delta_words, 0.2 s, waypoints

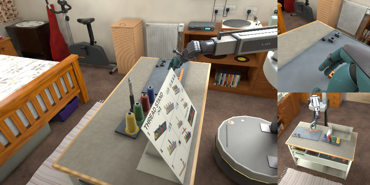R 161 585 1023, -47 88 -6, 1 7 100, 35, tips 14 22 122, 24 73 123, 6 73 123, -8 31 78, -18 32 70. Base. Camera 703, -5 59 81, 100 8 0

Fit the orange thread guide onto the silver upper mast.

R right 27 down 11 away 28 tipaway 1 cw 9 tipright 4 open 1t500500500i500499500m500500499r500500499l501500500 B500500500
